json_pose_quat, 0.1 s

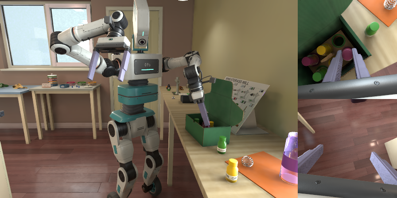R 425 -430 345, 25 -42 -87, -87 -50 0, 128. L 602 15 107, 29 19 -94, 54 -84 0, 26. Base. Camera 1063 -727 420, -76 61 -23, 63 78 0
{"right": {"position": [0.425, -0.430, 0.345], "rotation": [0.125, 0.838, -0.485, 0.218], "gripper": 0.128}, "left": {"position": [0.602, 0.015, 0.107], "rotation": [0.050, -0.945, -0.278, -0.166], "gripper": 0.026}, "base": [0.000, 0.000, 0.000]}

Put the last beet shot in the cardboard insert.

{"left": {"position": [0.602, 0.015, 0.088], "gripper": 0.023}}
